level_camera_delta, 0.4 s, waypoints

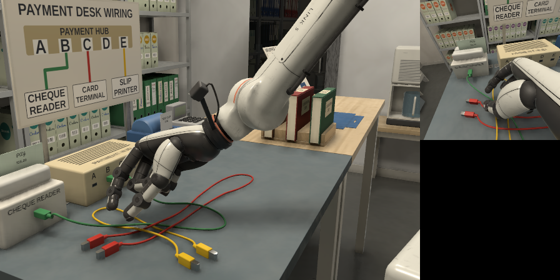R -144 309 661, -48 76 -45, -68 0 74, 1, tips 19 59 176, 30 99 178, 9 64 89, -14 61 79, -30 59 72. Base. Camera 1223, 0 27 96, 100 0 0

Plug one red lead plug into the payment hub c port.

R477514478500498500501t500500500i499501500m500500500r500500499l501500500 B500500500
